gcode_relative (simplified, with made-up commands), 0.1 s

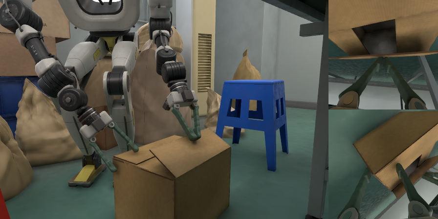R 351 166 233, 3 63 -77, -58 64 50, 81. L 325 401 300, 46 29 -84, -53 85 0, 0. Camera 1071 344 507, -99 -6 -15, -6 100 -1

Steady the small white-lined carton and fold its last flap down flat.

T1 G91 G1 X0.0 Y0.0 Z0.0 A0.0 B0.0 C0.0 S80.6
T2 G91 G1 X-3.3 Y-4.2 Z-9.8
